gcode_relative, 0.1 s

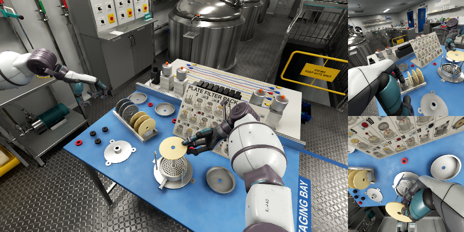R 668 -312 195, -63 76 -15, 9 -11 -99, 0, tips 22 48 153, 30 67 154, 5 68 154. L 635 149 251, -13 -35 -93, -94 35 -1, 26, tips 24 -26 134, 25 -90 136, 8 -54 93. Base. Camera 243 -471 773, 65 34 -68, 48 -88 2

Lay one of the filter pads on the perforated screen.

T1 G91 G1 X1.6 Y-1.2 Z-5.0 A0.0 B0.0 C0.0 S0.5
T1 M100 (thumb) 1.0 -0.9 -0.3
T2 G91 G1 X0.0 Y0.0 Z0.0 A0.0 B0.0 C0.0 S26.2
